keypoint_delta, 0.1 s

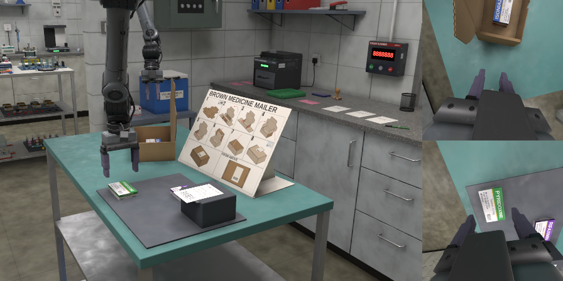R -271 477 1231, 0 100 0, 85 0 53, 82. L -256 385 1888, 6 93 -37, -99 0 -16, 34. Base. Camera 560, 0 29 96, 100 -1 0

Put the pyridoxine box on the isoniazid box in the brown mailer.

R501530501505499503497499497 L500500501 B500500500
